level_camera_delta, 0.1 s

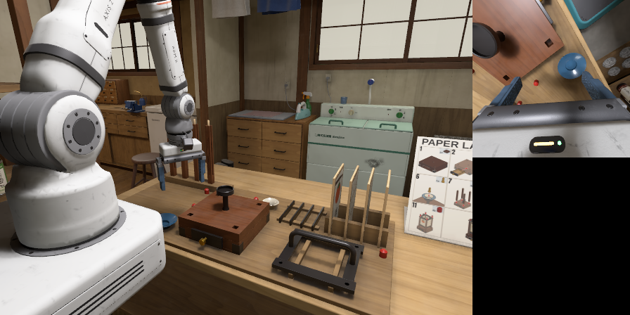R -163 319 784, -3 100 6, -88 0 -48, 108. Base. Camera 482, 0 30 95, 100 2 0

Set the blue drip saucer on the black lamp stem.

R456538502495502498502 B500500500
